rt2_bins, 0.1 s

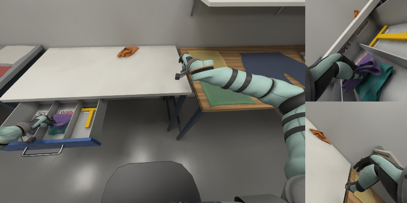R 624 -185 967, 50 0 -87, 87 1 50, 44, tips 12 11 104, 18 67 106, 3 67 105. L 427 564 735, 17 -2 -98, -98 12 -17, 0, tips 14 -32 106, 20 -44 106, 5 -44 106. Base. Head -3 45. Camera 164 -3 1310, 57 -4 -82, -5 -100 1

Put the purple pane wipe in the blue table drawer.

0 128 128 128 128 128 128 115 128 128 128 128 128 128 128 128 128 127 128 128 128 128 128 255 128 128 128 128 128 128 128 128 128 128 128 128 128 128
